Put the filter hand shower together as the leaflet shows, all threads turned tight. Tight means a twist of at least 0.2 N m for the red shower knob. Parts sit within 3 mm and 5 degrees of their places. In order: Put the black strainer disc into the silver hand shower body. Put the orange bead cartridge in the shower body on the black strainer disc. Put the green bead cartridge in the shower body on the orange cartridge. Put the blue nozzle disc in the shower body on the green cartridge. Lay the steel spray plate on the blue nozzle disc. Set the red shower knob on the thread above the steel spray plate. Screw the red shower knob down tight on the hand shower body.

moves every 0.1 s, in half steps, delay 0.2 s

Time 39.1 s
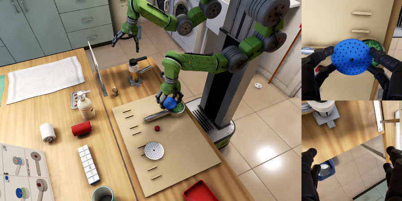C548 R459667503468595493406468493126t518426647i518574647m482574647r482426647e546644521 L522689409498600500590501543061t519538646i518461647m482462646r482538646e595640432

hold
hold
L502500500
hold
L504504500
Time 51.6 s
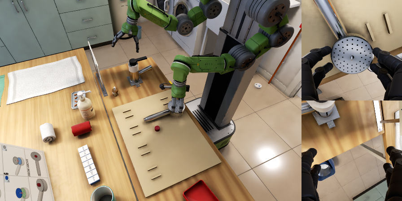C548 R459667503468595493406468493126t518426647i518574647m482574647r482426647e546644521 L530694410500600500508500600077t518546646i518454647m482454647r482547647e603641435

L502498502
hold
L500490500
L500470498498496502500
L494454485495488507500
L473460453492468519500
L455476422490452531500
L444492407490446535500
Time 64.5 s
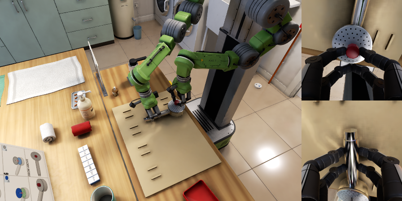C548 R501701398525596490462520591021t519481646i518519646m482518646r482483646e527623468 L534690413500600500442500582019t518519646i518484645m482495642r482506642e607639436

hold
L502500500
L502506500
L504510500
L504510500
Rt500524489i500468483 L502510500
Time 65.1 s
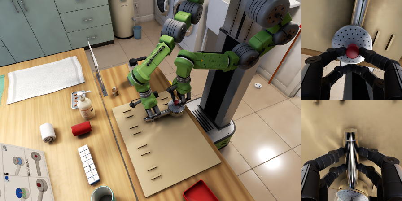C548 R501701398525596490462520591021t519481646i518519646m482518646r482483646e527623468 L534691413500600500442500582019t518519646i518484645m482495642r482506642e607639436

L500510502
L502508502
L502504502
hold
hold
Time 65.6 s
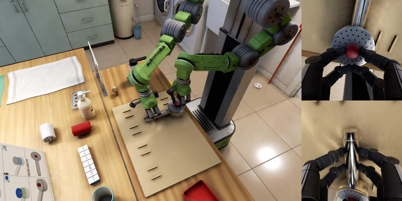C548 R501701398525596490462520591021t519481646i518518646m482518646r482483646e527624468 L534693412500600500442500582019t518519646i518484645m482495642r482506642e607640436

L504500496500548500500
L507502489500596500500
L504500484500620500500
L502500484498622500500
L498502486498622500500
L493500487498620500500
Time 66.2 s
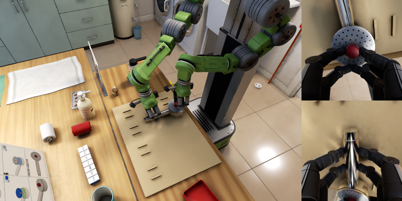C548 R501701398525596490462520591021t519481646i518518646m482518646r482483646e527624468 L535693410499600500493500600019t518518646i518484645m482495642r482506642e607643436

L489500489500620498500
L487502490500620498500
L487502494498622500500
L484500498498622500500
L484500502498620500500
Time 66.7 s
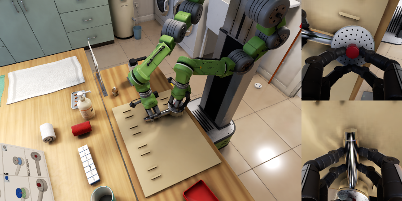C548 R501701398525596490462520591021t519481646i518519646m482518646r482483646e527624468 L532693406500600501586500552019t518518646i518483646m482495642r482506642e602647434

L483502506500620500500
L487502511498620500500
L488500513498622500500
L490500515498620500500
L494500517500620500500
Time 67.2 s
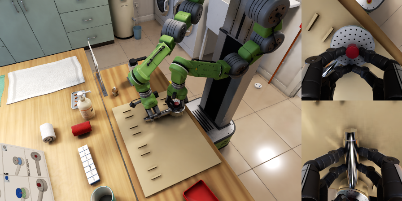C548 R501701398525596490462520591021t519481646i518519646m482518646r482483646e527624468 L528693407500600500585500448019t518518646i518483646m482495642r482506642e598651433

L498500520500620500500e498504502
L500502520498622500500e502498504
L506502521498622500500e507498505
L510500519500620500500e509502505
L512500516500620500500e511504505
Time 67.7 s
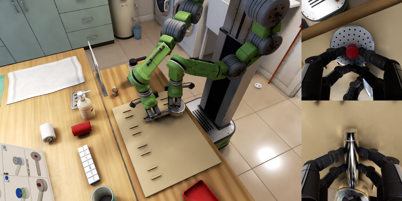C548 R501701398525596490462519591021t519481646i518519646m482518646r482483646e527623468 L526694411500600500492500400019t518518646i518483646m482495642r482506642e597653433

L515502514500620500500e513504506
Rt500523489i500467482r500531484 L517502510498620500500e515502506
L519500508500620500500e515500506
L520500504500620500500e516502504
L520502498500620500500
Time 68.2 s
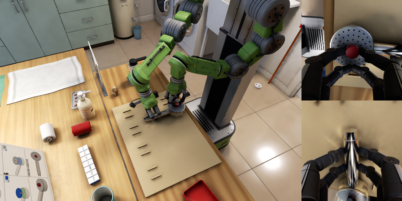C548 R501701398525596490463520591021t519481646i518518646m482518646r482483646e527623468 L529694414500600499408500461019t518518646i518483646m482495642r482506642e600653434

L519502494500622500500
L515500494500614500500
L509500495498572500500
hold
L502500502500504500500
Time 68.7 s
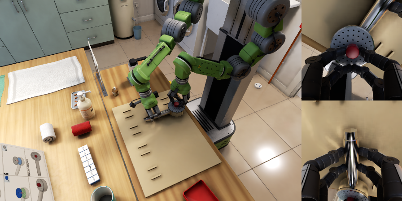C548 R501701398525596490463520591021t519481646i518518646m482518646r482483646e527623468 L533694414499600500422499562019t518518646i518483646m482495642r482506642e603656435

L502500502
hold
Lt500487495i500518493m500509495r500491495
Lt500496499i500506499m500503499r500497499
L502498502t500501500i500499500m500499500r500501500
L500494502t500501500i500499500m500499500r500501500
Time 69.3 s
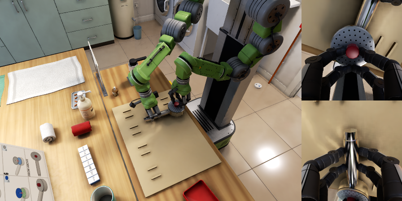C548 R501701398525596490463520591021t519481646i518518646m482518646r482483646e527623468 L534694413499600500430500572019t518518646i518483646m482495642r482506642e603658435

L500492504500490498500t500501500i500499500m500498500r500502500
L493492507500452498500t500502500i500498500m500498500r500502500
L489494511502410500500t500504500i500496500m500493501r500507501
L485496510500388502500t500505500i500495500m500488503r500511503
L485498506500386502500t500502500m500487503r500512503
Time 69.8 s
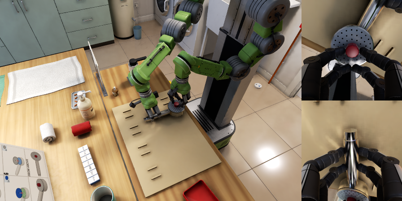C548 R501701398525596490463520591021t519481646i518518646m482518646r482483646e527623468 L533693414500600500416500554026t518521646i518480646m482492643r482509643e602656435

L484498502500384500500i500499500m500490502r500509502
L484498498500384500500m500494501r500506501
L485498494500384500500
L487498492500384502500m500498501
L489498489500384502500
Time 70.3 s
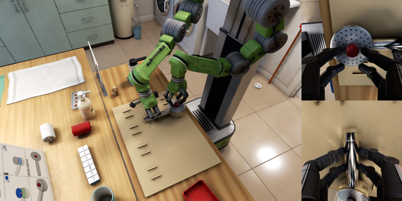C548 R501701398525596490463520591021t519481646i518518646m482518646r482483646e527623468 L528692414500600500411500454032t518524646i518476646m482478646r482522646e600650434

L493500487500384502500
L496498485500384500500
L500498486500386500500
L504498484500386500500
L506498485500384502500
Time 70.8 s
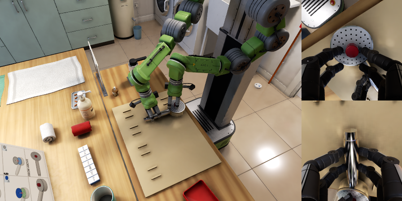C548 R501701398525596490463520591021t519481646i518518646m482518646r482483646e527623468 L526692410500600500496500400032t518524646i518476646m482476647r482523646e598644434

L510498487500384502500e504492498
L513498489500384500500e506498501
L517500494500384500500
L517500496500384500500e512492503
L518500498500386500500e512500503
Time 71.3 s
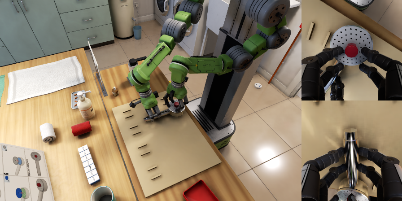C548 R501701398525596490463520591021t519481646i518518646m482518646r482483646e527623468 L528692406500600500585500447032t518524646i518476646m482476647r482523646e599641433

L518498502500384500500e512504503
L517498506500384500500e513502506
L517498510500384500500e513502506
L517498514500384500500e513502506
L512498516500384500500e511502505
